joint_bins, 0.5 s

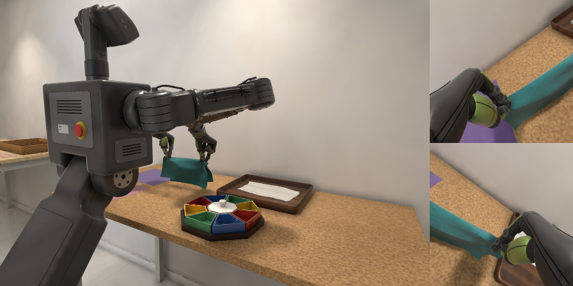R joints 102 34 -110 124 -131 74 -80, 457 -76 154, 6 5 -100, 100 2 6, 0, tips 14 51 120, 22 43 123, 6 58 125, -10 43 56, -22 42 51. L joints 43 32 -43 127 28 -102 57, 455 122 151, 5 -7 -100, -100 0 -5, 0, tips 17 -37 123, 23 -44 124, 6 -46 125, -10 -43 56, -22 -41 51. Torso joints 413. Base. Camera -447 -693 386, 84 52 -14, 53 -85 1

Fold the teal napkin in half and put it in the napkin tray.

122 123 120 108 121 113 123 0 128 128 128 128 128 128 128 128 128 128 128 128 128 128 128 119 129 122 116 117 147 125 0 128 128 128 128 128 128 128 128 128 128 128 128 128 128 128 127 128 128 128
